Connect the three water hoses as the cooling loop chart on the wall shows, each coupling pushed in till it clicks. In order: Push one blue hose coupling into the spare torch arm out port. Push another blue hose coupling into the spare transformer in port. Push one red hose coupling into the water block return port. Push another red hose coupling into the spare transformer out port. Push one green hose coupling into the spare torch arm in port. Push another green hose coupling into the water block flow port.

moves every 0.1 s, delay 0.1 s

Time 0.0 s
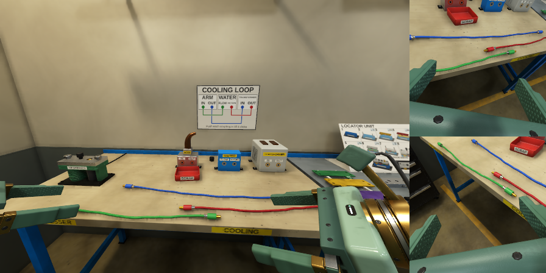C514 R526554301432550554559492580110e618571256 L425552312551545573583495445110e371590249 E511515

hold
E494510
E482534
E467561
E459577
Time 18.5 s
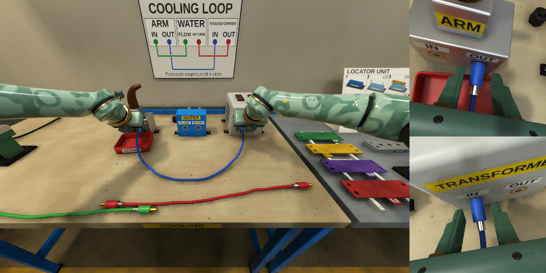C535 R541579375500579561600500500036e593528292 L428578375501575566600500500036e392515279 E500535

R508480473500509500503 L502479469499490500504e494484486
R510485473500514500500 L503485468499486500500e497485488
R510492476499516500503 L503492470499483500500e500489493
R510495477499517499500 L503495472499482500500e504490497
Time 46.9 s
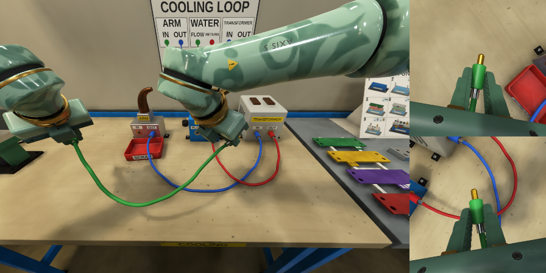C535 R518557324545581539566500424017e562500287 L408556325457579543571500571017e376509255 E500535

hold
hold
hold
hold
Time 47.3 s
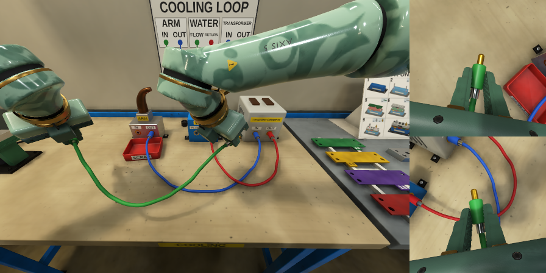C535 R518557324545580539566500424017e563500288 L408556325457579543571500571017e376509255 E500535

hold
hold
hold
hold
R495503503500496500500 L503503503500503500500
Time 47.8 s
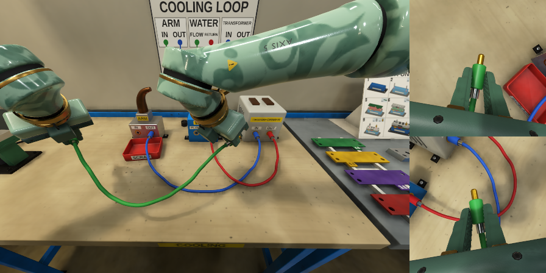C535 R518557324545580539566500424017e563500288 L408556325457579543571500571017e376509255 E500535

R489506508500492500500 L506506508500507500500
R484510513500488500500 L510510513500511500500
R480513516500485500500 L512513516500514499500
R478514518500483501500 L514514518501516499500
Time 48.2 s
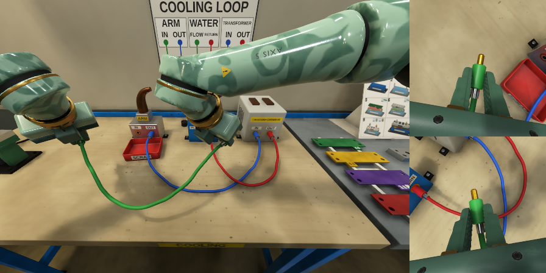C535 R514560327541580543573499432017e561502289 L411559328461579546577501564017e377510257 E500535

R476514518500482501500 L514515519501517499500
R476514518501482501500 L514515519501517499500
R476515519501482501500 L514515519500517499500
R477515519500481500500 L514515520500517500500
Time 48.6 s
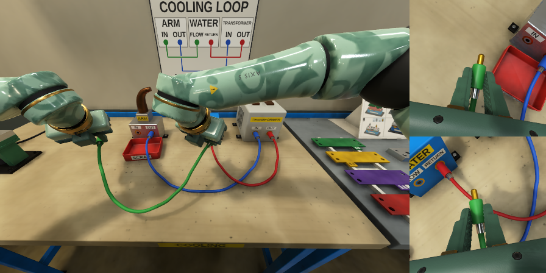C535 R504567336528581552588499453017e558509293 L416566337474579555590500543017e376515260 E500535

R477515520500481500500 L513515521501517500500
R479514521501482501500 L511514521501517499500
R481514522501482501500 L509513521501516499500e500514508
R486512522500484501500 L507511520501514499500e500512507
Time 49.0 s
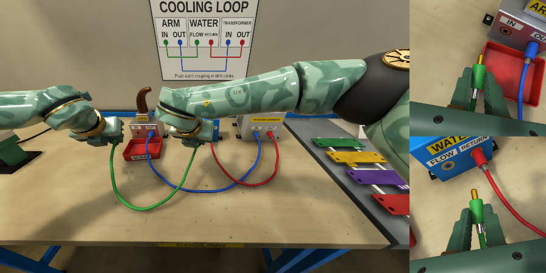C535 R494574345513581558598499479017e556516296 L422573346488580559598500519017e377519264 E500535

R490511521500486501500 L505509518501512499500e501511507
R494508518501490501500 L503506516501508500500
R497507516501495501500 L501505513500504500500
R499504512 L500503509500502500500
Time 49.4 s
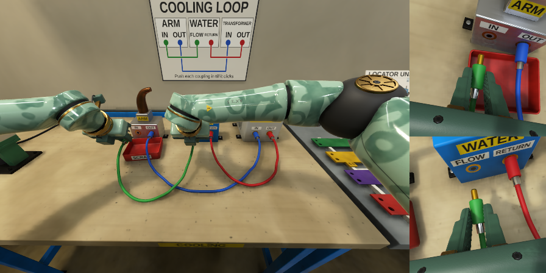C535 R490579354501581559600499499017e556524299 L424577355499579561600500502017e378523268 E500535

R499502506500499500500 L500502506
R500500502
hold
hold
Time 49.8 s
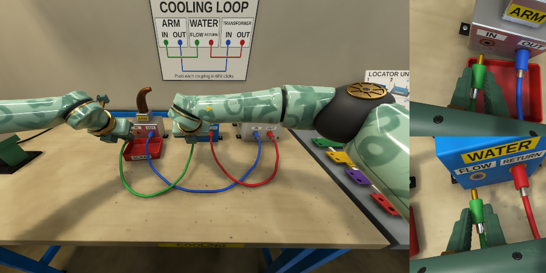C535 R489581358500581559600500501017e556526299 L424579358500579561600500500017e379524270 E500535

R500499499
R500500500 L500499500
R502502502 L502502503
R503504505500501500500 L503505507
R504505507500502500500 L504506509
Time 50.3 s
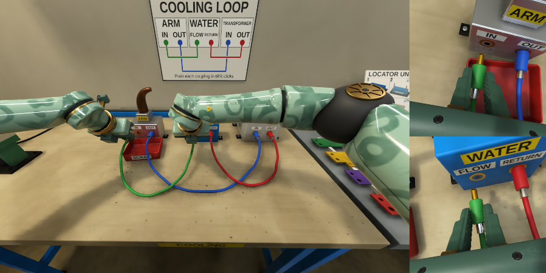C535 R490581359500581559600499501017e556527299 L425580359500580561600500500017e380524271 E500535

R504505507 L504505509
R502503506 L503503507
R501500506 L501500505
R500499505 L500499505
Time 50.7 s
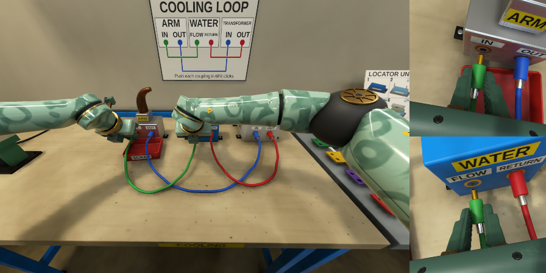C535 R491583362501581559600499499017e555528300 L426582363500580561600500500017e382525274 E500535

R500499505 L500499505
R500499507 L501499507500501500500
R500499509 L500499510
R499500511 L500499511
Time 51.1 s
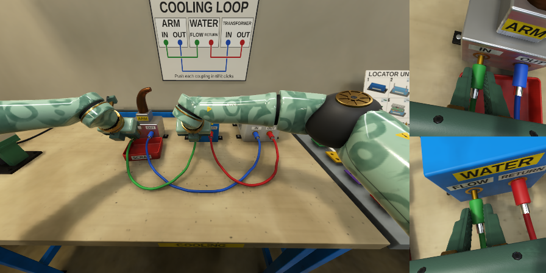C535 R491583365501581559600499499017e554530300 L426582366500580560600500499017e384525276 E500535

R499500514 L500500514
R499500514 L500500514
R499500517 L500500517
R499500516 L500500516
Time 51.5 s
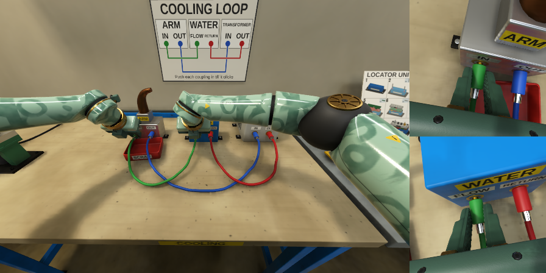C534 R491583368502582557600499498017e551531301 L426582369500581559600500499017e386525279 E500535

R499500511503499501500 L500499511
R499500504 L499499505
R499500498 L499499498
R500500497 L500499497
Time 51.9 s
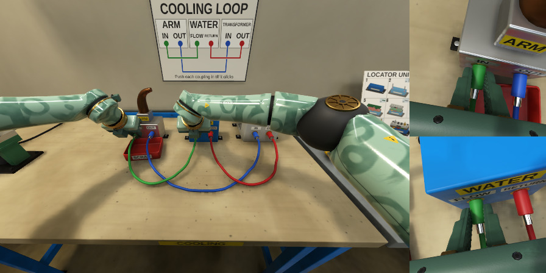C535 R491583369501581558600499499017e552531301 L426582369500581559600500499017e386525278 E500535

R500499497
hold
hold
hold
R500499498500500500519 L500499499501500500519
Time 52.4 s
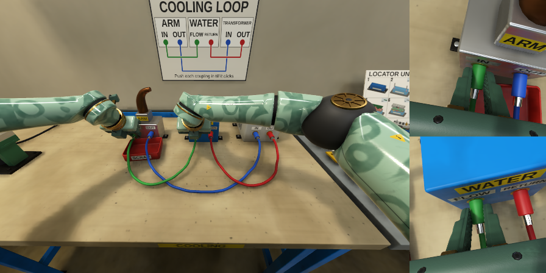C535 R491583367501580560600500499017e553530300 L426582368500580560600500499017e385524277 E500535

R500498498 L500497499
R500490494 L500490495
R500480487500500500525 L500481489500500500506e493494492
R500466477 L500470479e490491485
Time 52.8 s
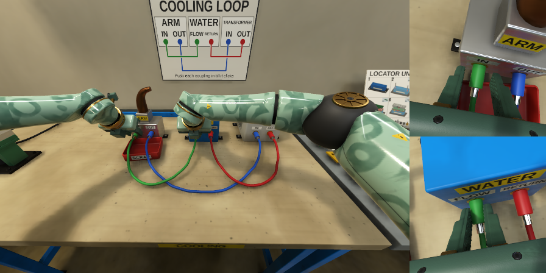C535 R492582366501581559600499499018e553529299 L426579367500579561600500499042e385523275 E500535

R500454465501500500537 L500462470500500500512
R501454459 L500459463
R500466465499500499509 L500466466499500500510
R501472469 L499472470499500500500
